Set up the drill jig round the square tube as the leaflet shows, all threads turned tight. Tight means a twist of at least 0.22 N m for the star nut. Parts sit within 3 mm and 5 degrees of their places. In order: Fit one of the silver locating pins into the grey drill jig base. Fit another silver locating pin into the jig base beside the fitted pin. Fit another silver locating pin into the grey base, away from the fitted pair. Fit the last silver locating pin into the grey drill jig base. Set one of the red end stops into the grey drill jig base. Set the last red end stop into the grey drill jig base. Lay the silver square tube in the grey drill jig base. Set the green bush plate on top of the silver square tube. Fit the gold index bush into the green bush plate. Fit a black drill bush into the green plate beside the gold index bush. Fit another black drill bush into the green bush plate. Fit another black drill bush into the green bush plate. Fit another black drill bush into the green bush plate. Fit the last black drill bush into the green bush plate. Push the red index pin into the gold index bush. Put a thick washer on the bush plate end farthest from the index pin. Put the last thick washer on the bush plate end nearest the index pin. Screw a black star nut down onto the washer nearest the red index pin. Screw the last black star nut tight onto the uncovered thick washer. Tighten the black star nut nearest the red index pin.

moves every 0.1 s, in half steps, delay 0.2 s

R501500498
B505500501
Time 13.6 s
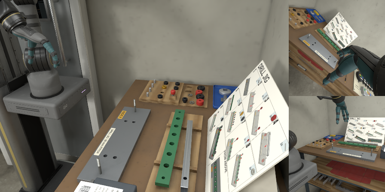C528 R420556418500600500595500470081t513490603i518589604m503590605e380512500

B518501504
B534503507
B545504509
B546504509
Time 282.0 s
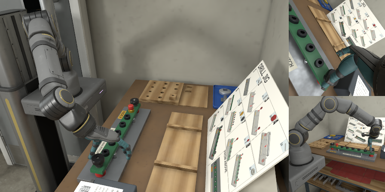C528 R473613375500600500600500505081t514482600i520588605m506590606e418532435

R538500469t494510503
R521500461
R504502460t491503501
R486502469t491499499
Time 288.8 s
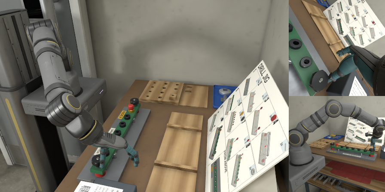C528 R477614368500600500600500504078t506498605i520588605m506590606e421539430

R479500539t506490498
R497500543t508493499
R514500537t511498501
R532500528t513502502
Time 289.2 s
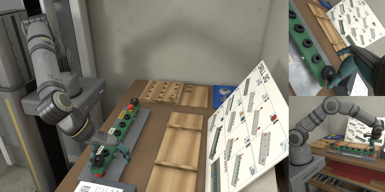C528 R471614371500600500600500505081t500486600i520588605m506590606e418535432

R544500515t513504503
R550500498t508507503
R546500483t504508503
R536500470t500510503
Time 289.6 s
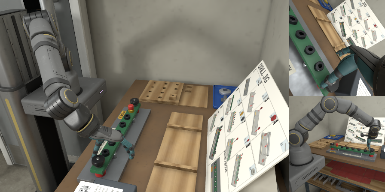C528 R475614376500600500600500504081t518482601i520588605m506590606e418533435

R523500465t496508503
R507500459t494507503
R501500463t491504502
R505500468t485501500
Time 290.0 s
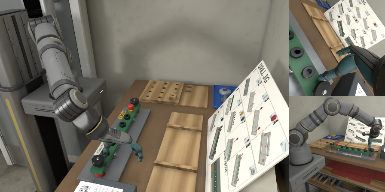C528 R480614372500600500600500504081t528491603i520588605m506590606e422536432

R507500478t484497499
R509498489t489495498
Rt496495499
Rt499496499
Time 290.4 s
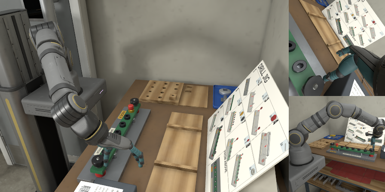C528 R481614367500600500600500504081t514494604i520588605m506590606e423540430

Rt501498500
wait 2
R501482498t500508501i500496500m500496499
R500462500500498500500t500512501i500490500m500490499
R493440502500486500500t500512501i500489500m500489500
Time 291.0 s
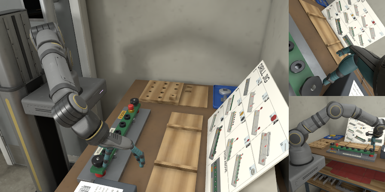C528 R481614367500600500600500504081t512490603i520588605m506590606e423541429

R482428506500470500500t500512500m500487500
R460432509500458500500t500511500i500492499m500487500
R439446516500450500500t500505500i500496500m500490500
R423468521500448500500t500505500i500495500m500495500
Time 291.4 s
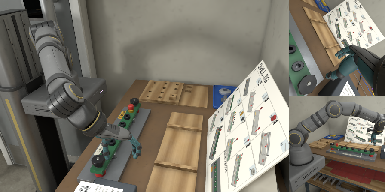C528 R480605367500600500599500513058t512505605i520575605m506575605e423540430

R417492521502448501500i500499500m500499500
R431520517502452501500t501512499i500494500m500496499
R452544513502458501500t501500500i500499500m500499500
R474550507500472500500t501508499i500494500m500494500
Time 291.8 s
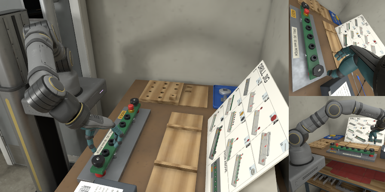C528 R468600370500600500592500540046t512511605i520570605m506568605e419540429

R489542504500484500500t500496500i500499500m500501501
R496526502
hold
hold
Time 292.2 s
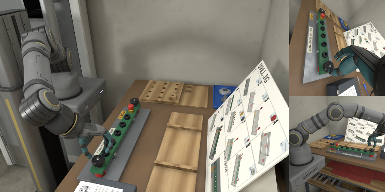C528 R464607371500600500584500553038t513515604i520566605m506565605e418543427

Ri500501500
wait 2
R502510501
R500520500
R500528500
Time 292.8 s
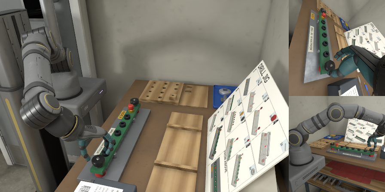C528 R464608371500600500584500554043t513512604i520567605m506567606e418544426

R500530500
R500526500
R502520501
hold
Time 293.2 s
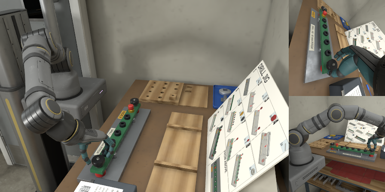C528 R464612371500600500584500554043t513512604i520567605m506567606e418545426

hold
hold
hold
Rt500503500i500497500m500497500
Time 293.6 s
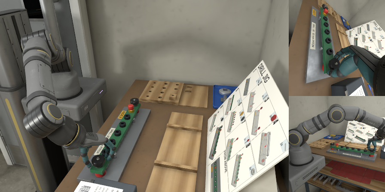C528 R464614371500600500584500554043t513512604i520567605m506567606e418546425

Rt500505500i500495500m500494500
hold
Rt500504500i500495500m500494500
Rt500499500i500495500m500494500
Ri500495500m500494500
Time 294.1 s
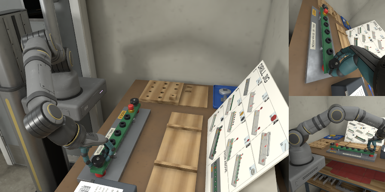C528 R464614371500600500584500554035t513515604i520563605m506562606e418546425

Ri500495500m500500499
Rt500505500i500498500m500497499
Rt501515497i500495498m499492497
Rt501524494i499490497m499488496
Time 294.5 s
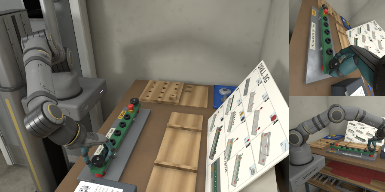C528 R464614371500600500584500554031t513515605i520558606m506559606e418546425

R500500500500506500500t501518496i499492498m499490497
R501498498500534500500t501518496i499491498m500489496
R501498498500566500500
R501498498500592500500t501519495m500488496
R501500498500604500500t502522494i498490497m499487495
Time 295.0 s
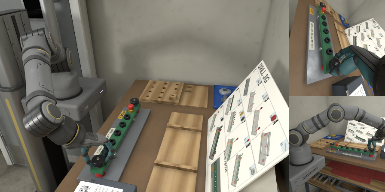C528 R464614371500600500588500547029t513516604i520557605m506558605e417545426

R500500497500610500500t503525493i498489497m499486495
R498500499500610500500t504526493i498489497
R498498499500596500500t505526492
R497498498500574500500
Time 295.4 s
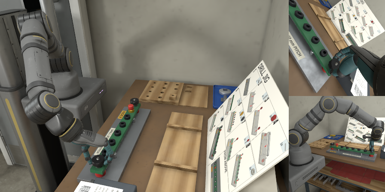C528 R464614371500600500600500494029t511516604i520556605m506558605e414533434

R497498498500548500500
Rt508526493m498484494
hold
hold
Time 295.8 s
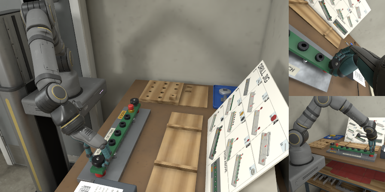C528 R464614371501600500590500456028t509517604i521557605m506559606e415526441

hold
R498500499499500502500t509525492i497488496
hold
hold
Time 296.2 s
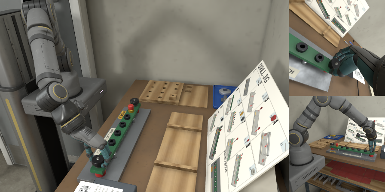C528 R464614371501600500589499454028t510517604i521557605m505559606e415525442

Rt507519495i498490497m500488496
Rt502507499i499496499m500496499
Rt499499500i500501500m500501500
Rt500499500
Rt500498500i500501500m500501500
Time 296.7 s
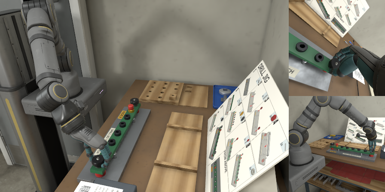C528 R464614371500600500589500454030t511517604i521558605m505560606e415525442

Rt500498500i500502500m500502500
Rt501495500i500506500m500505500
Ri499508500m500507499
Rt502497500m500504499
Ri499502500
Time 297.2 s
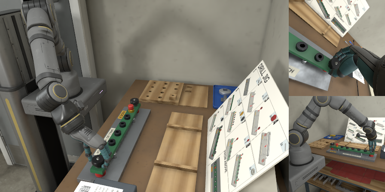C528 R463614371500600500589500454037t510514604i521562606m505563606e415525442

R502500501500492500500t501500500
R503500500500456500500
R503500500500414500500
R503500500500380500500
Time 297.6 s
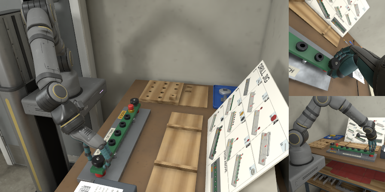C528 R464614371500600500589500454044t512511604i520567606m505567605e415525442

R499498502500372500500
R496500502500402500500
hold
hold
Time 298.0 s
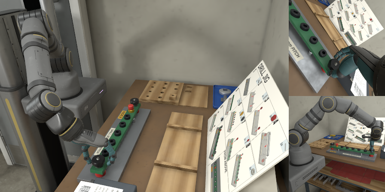C528 R464614371500600500600500506044t512511604i520567606m505567605e414533433

hold
hold
hold
Rt501503500i500497500m500497500
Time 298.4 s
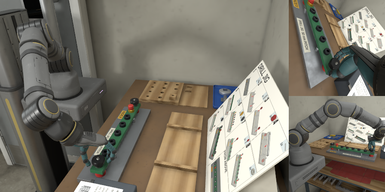C528 R464614371500600500596500530044t512511604i520567606m505567605e415539429

Rt501505500i500495500m500495500
Ri500495500m500495500
Rt500505500i500494500m500495500
Rt500504500i500494500m500495500
Rt500499500i500494500m500495500
